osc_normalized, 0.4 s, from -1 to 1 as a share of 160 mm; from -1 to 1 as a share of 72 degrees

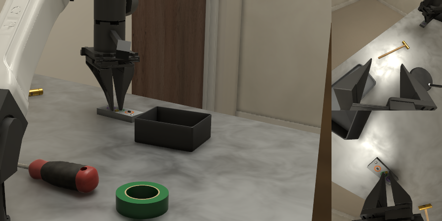R 442 -80 25, -1 2 -100, -92 38 2, 13. L 369 315 118, 58 -50 -65, -72 -68 -12, 75. Camera -179 -813 291, 69 67 -28, 70 -71 2

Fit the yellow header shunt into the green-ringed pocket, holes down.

[0.002, 0.008, 0.045, 0.002, -0.003, -0.020, 0.47, 0.000, 0.000, 0.000, 0.000, 0.000, 0.000, -1.00]
